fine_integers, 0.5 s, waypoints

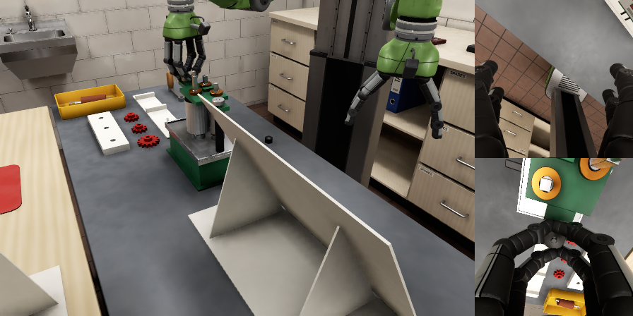R 518 -153 1060, 0 0 -100, 100 -5 0, 0, tips 20 -6 147, 18 4 145, -18 8 148, -18 -2 144. L 455 337 1059, 0 0 -100, 32 -95 0, 126, tips 18 74 147, 18 -74 147, -18 -74 147, -18 74 147. Base. Camera 1094 508 1345, -65 -56 -52, -65 76 -1
51767,-15313,106020,22782,21601,-41,0,1987,-603,14675,1842,413,14518,-1842,804,14833,-1842,-158,14420,45521,33722,105894,30993,5077,-37,12610,1842,7400,14657,1842,-7408,14653,-1842,-7408,14653,-1842,7408,14653,0,0,0

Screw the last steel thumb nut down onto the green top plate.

51773,-15347,105992,29433,11016,-56,0,1843,510,14190,1842,-698,13941,-1842,-1067,13917,-1842,583,14059,45506,33700,105917,30998,5076,-40,12610,1842,7401,14657,1842,-7408,14653,-1842,-7408,14653,-1842,7408,14653,1,1,0
